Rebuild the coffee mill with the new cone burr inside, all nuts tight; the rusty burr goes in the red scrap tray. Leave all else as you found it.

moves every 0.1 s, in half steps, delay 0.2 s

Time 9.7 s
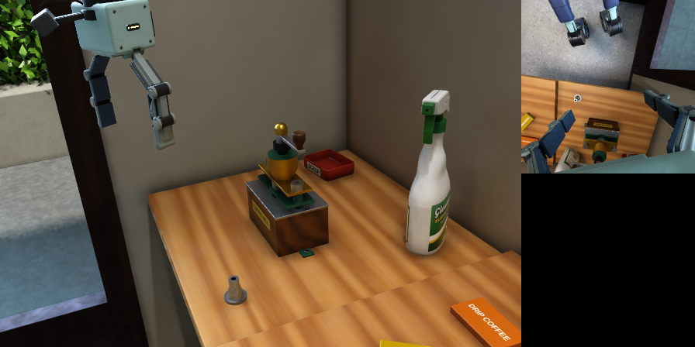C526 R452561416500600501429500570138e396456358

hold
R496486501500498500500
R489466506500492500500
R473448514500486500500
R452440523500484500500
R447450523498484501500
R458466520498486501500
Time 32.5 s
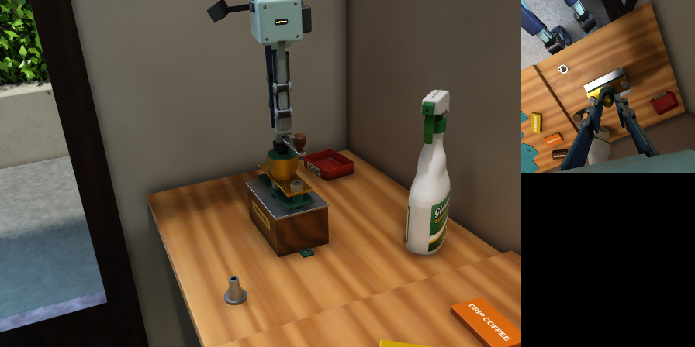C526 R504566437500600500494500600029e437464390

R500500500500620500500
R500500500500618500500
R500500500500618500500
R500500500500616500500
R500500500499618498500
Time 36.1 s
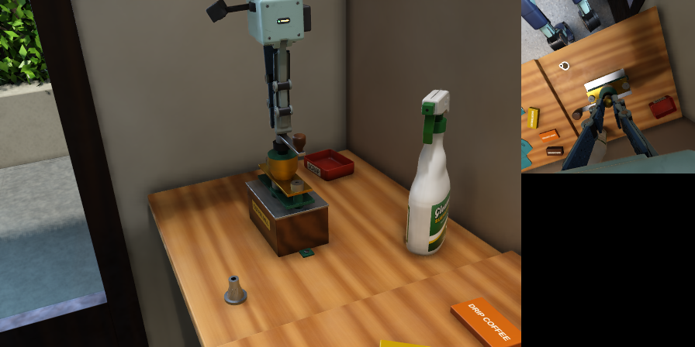C526 R504565437500600500466500594019e437464390

R501500502501382502500
R501500502501380502500e519504475
R501500502501382502500
R501500502501382502500
R501500502501382502500
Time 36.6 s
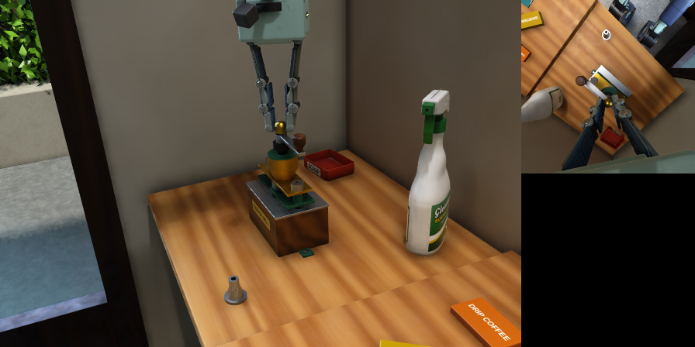C526 R504565437500600500401501511019e441465385

R501500502501382502500
R501500502501382502500
R501498502501382502500
R500498500501382502500
R500496500500382500500
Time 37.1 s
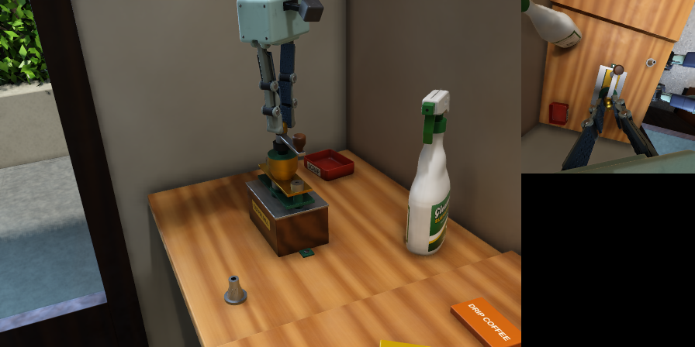C526 R504565437500600500447500415019e445466379

R500496500500382500500
R500494500500384500500
R500494500500394500500
R500494500500416500500
R500496500500454500500
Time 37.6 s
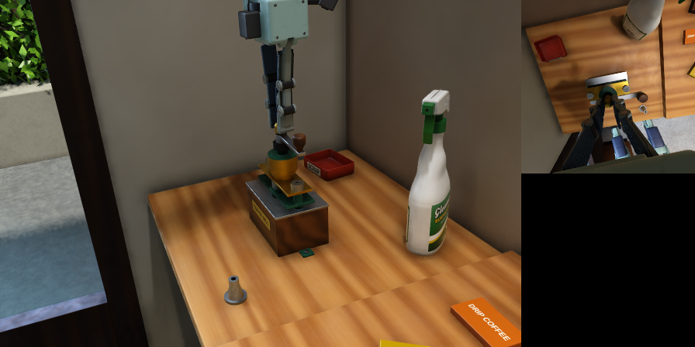C526 R504565437500600500550500414019e450469373

hold
R500500500
R500500500500500500500
hold
R497494500500504500500
R494482502500516500500
R479480506500538500500
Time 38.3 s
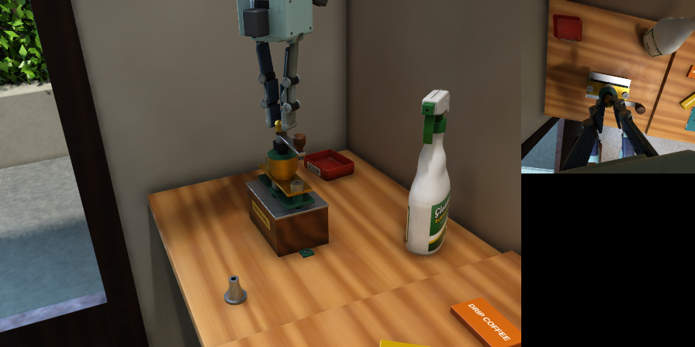C526 R504564437500600500574500432019e452470371

R454496513500572500500
R432520517500600500500
R420538522498608501500
R414552524498610501500
R416560523500612500500
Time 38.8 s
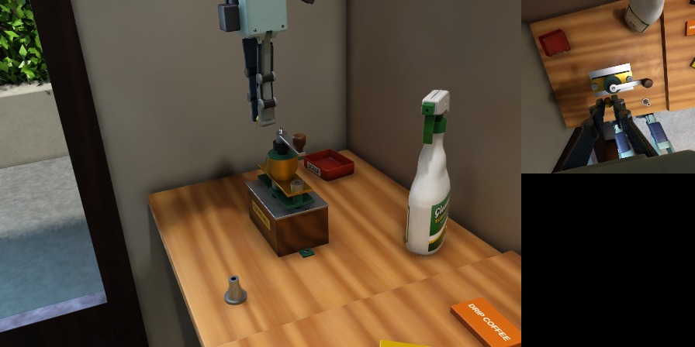C526 R495564440501600500531500405019e444465374

R419564520500612500500
R424570519500612500500
R431574519500610500500
R435580518500612500500
R444586516500610500500
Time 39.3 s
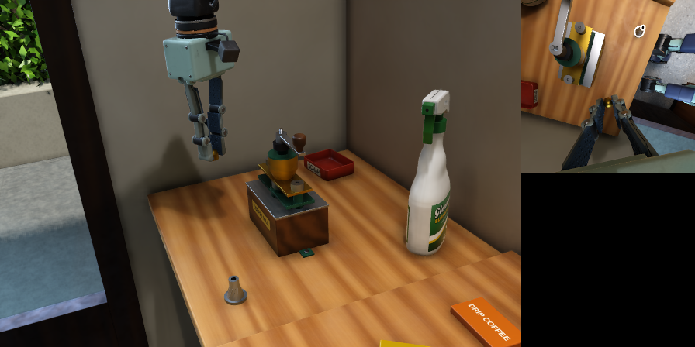C526 R472581446500600500433500426019e435462384

R457590510500604500500
R472586507500586500500
R487568503500546500500
R496544501500516500500
R500518500
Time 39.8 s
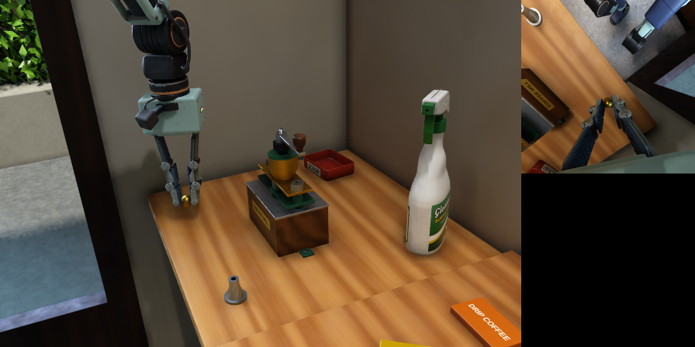C526 R459604449500600500401500512019e435467399

hold
hold
hold
R500502500
R500506500
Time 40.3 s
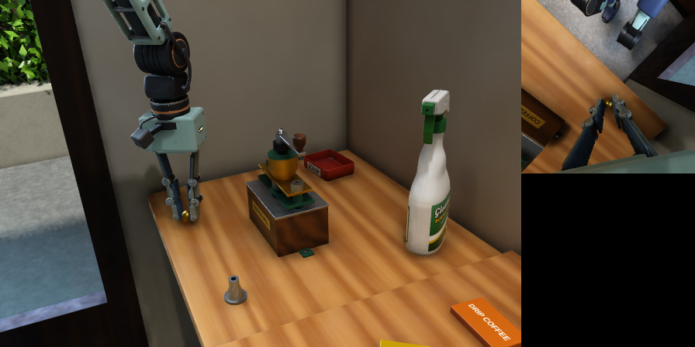C526 R459610450500600500402500519019e436469403

R500508500
R500510500
R500510500
R500510500
R500500500
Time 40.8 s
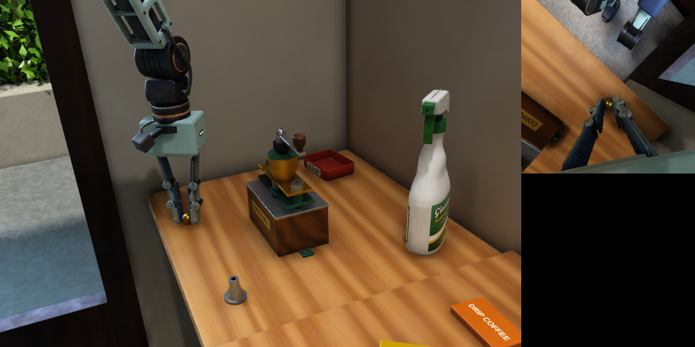C526 R459611450500600500402500519019e437470404

hold
hold
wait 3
R499500498500500500512
hold
R500500500
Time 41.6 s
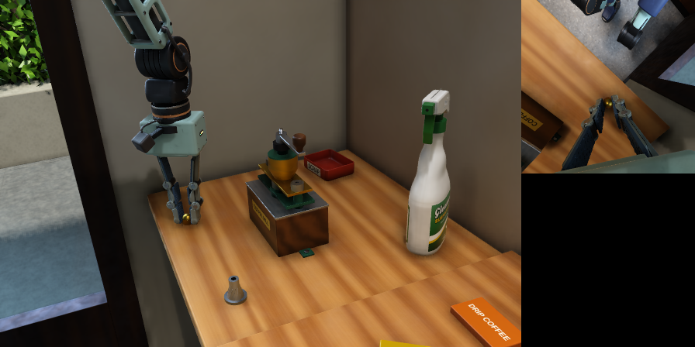C526 R459611450500600500402500519019e437470404

hold
R500488500
R500462500
R507436499502520499500
R521414494500558500500
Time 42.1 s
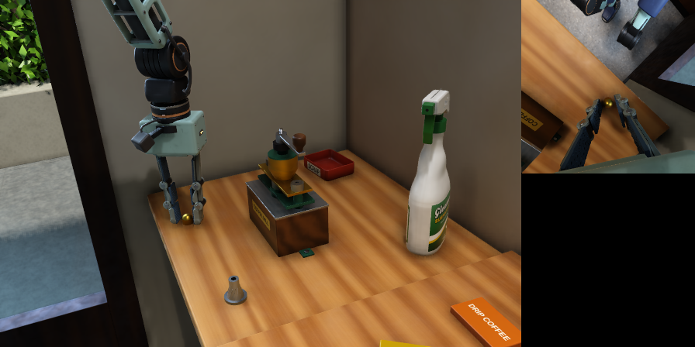C526 R459611450500600500402500519031e436470403

R535402490500590500500
R550404489500606500500
R562410485500614500500
R569416481498616501500
R575422479498616501500
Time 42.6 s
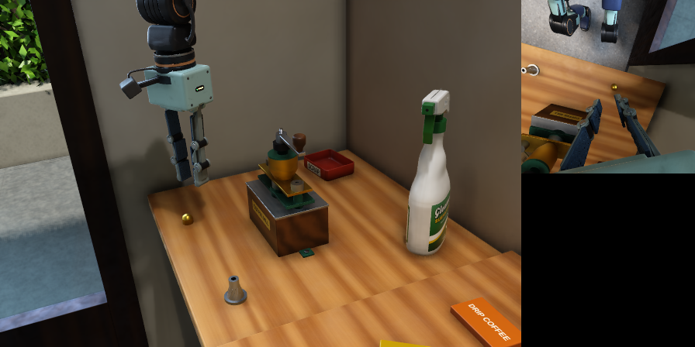C526 R466588448500600501429500570031e426461394

R581428480499616498500
R587434478499616498500
R588444477499614498500
R588460477499616498500
R576484481500612500500
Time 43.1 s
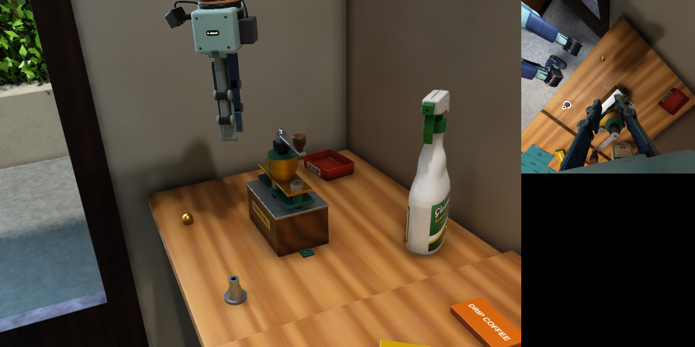C526 R486567442500600500530500595031e425460392

R556510487500592500500
R529532492499554498500
R509538498499520498500
R502528499
R499516498
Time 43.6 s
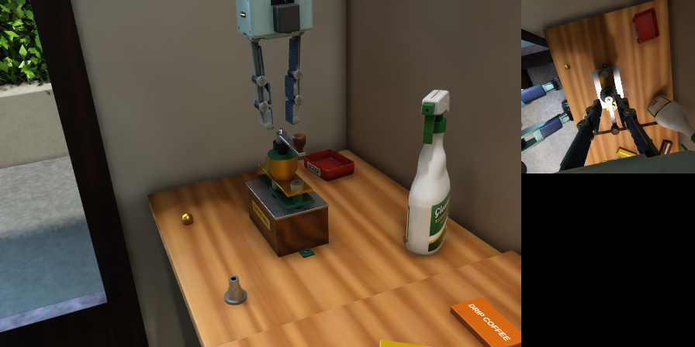C526 R504565438499600500593501538031e432465398

R499508498
R498504501
hold
hold
hold
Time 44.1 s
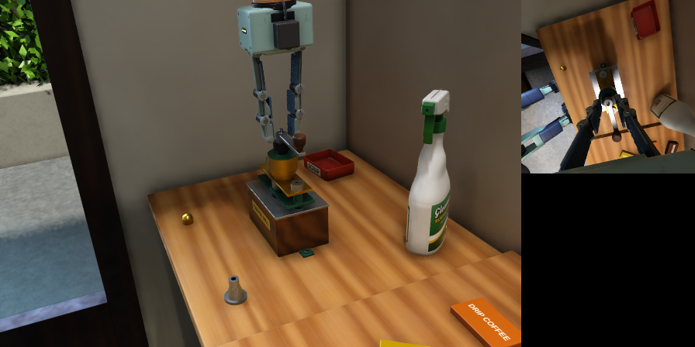C526 R504569437500600500593500536031e433466399

R502500499500500500477
hold
hold
hold
hold
hold
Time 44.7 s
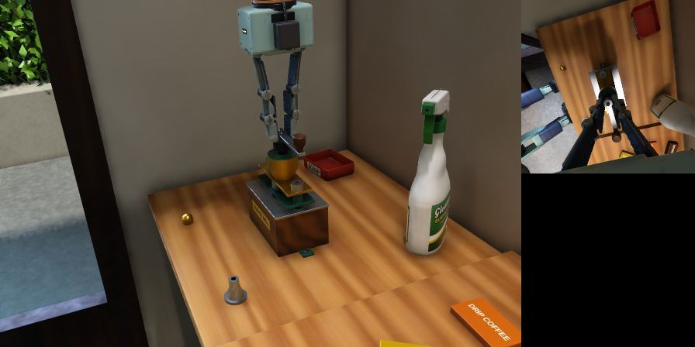C526 R504569437500600500593500536018e433466399

R500488500
R500466500
R499452496502496499500
R498456484503484500500
R496478465504472502500
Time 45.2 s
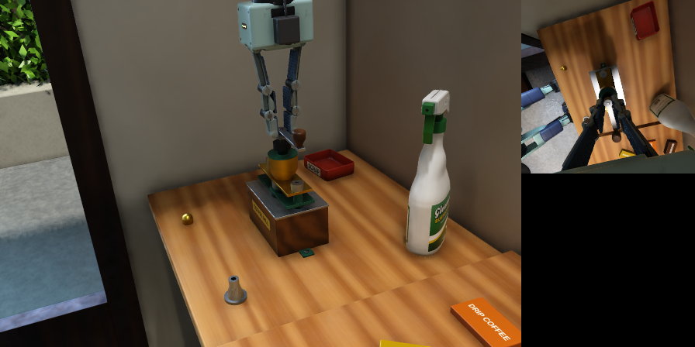C526 R504566437500600500593500536017e432465398

R494512444502462503500
R493542429502458503500
R492562425504456505500
R492574425504454505500
R493578429502456503500
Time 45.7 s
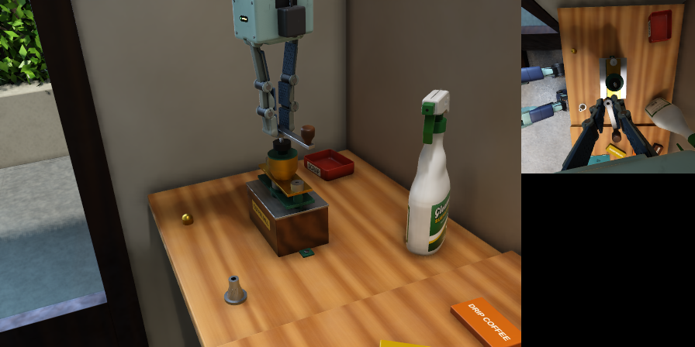C526 R503565426498600503580500560017e430461390

R492584435502454503500
R493586442501454504500
R495592451502456506500
R496596460501456504500
R497592470502462503500
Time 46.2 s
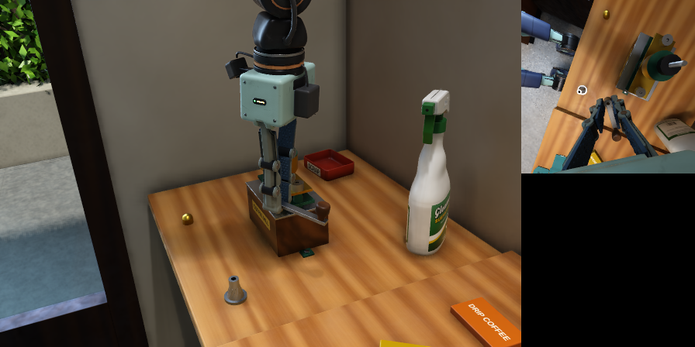C526 R500587408493600504547500588017e439464385

R498578484501476502500
R498556494500490500500
R499536498
R500518500
R500508500500500500500
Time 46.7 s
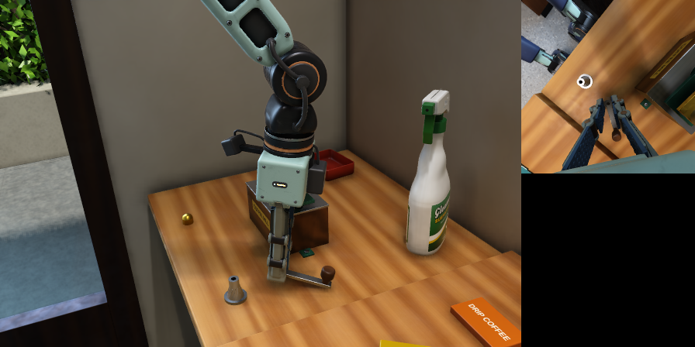C526 R500609401488599502521500598017e453473385

hold
hold
R500500500
hold
hold
hold
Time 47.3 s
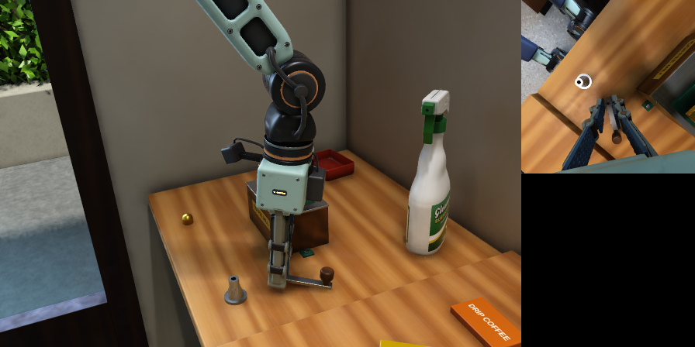C526 R500611401489599502521500598017e453474386

R500500500500500500525
hold
hold
hold
hold
hold
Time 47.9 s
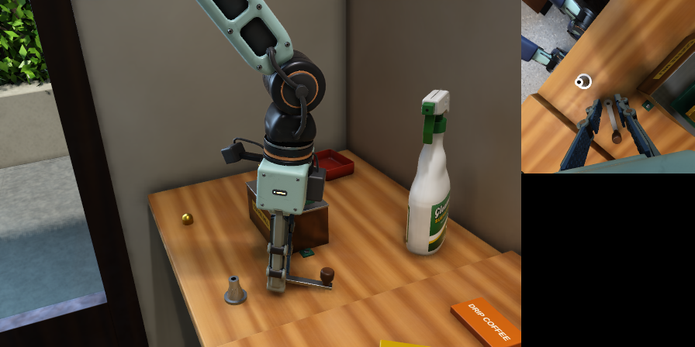C526 R500611401489599502521500598038e453474386

R500494500
R501476502500502500500
R501452504500512500500
R503424510499542498500
R503408520498572497500
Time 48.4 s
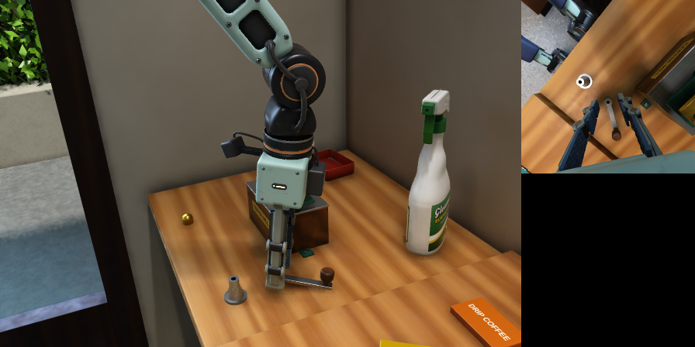C526 R500607401489599502523500597043e452473385

R503404530496590495500
R505408542496600495500
R507412551498602497500
R507414558496602498500
R507422563494602499500
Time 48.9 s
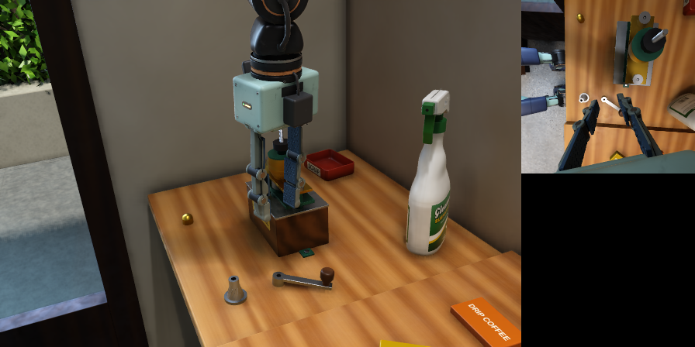C526 R501583409496600507583500555043e436463387

R507430571494602499500
R510440578494604499500
R509458579494604502500
R507490571495602504500
R505518549497590502500
